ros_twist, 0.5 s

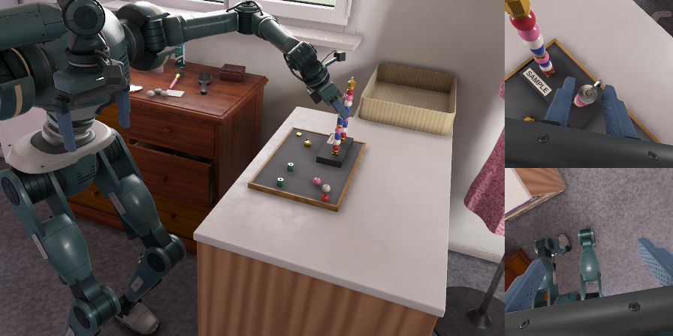R 362 -205 302, 0 0 -100, 0 -100 0, 110. L 556 462 170, 45 46 -77, 72 -69 1, 33. Base. Camera 991 -664 685, -46 72 -52, 82 56 5

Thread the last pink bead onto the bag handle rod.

right_twist: {linear: {x: 0.000, y: 0.000, z: 0.000}, angular: {x: 0.00, y: 0.00, z: 0.00}}
right_gripper: {position: 0.110}
left_twist: {linear: {x: -0.045, y: -0.066, z: 0.000}, angular: {x: 0.00, y: 0.00, z: -0.05}}
left_gripper: {position: 0.033}
cmd_vel: {linear: {x: 0.000, y: 0.000}, angular: {z: 0.000}}
